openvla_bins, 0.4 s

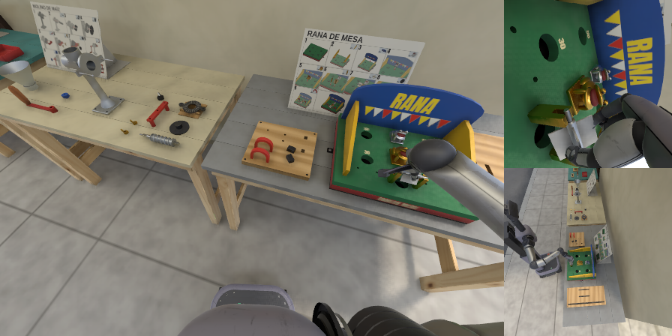R 462 13 568, 45 63 63, 32 -77 55, 10, tips 13 22 104, 14 52 105, 5 38 53, -8 36 47. Base. Camera 527, 0 -58 -82

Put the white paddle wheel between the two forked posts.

128 132 134 128 128 128 0 128 128 128 128 128 128 128 128 128 128 128 128 128 128 128
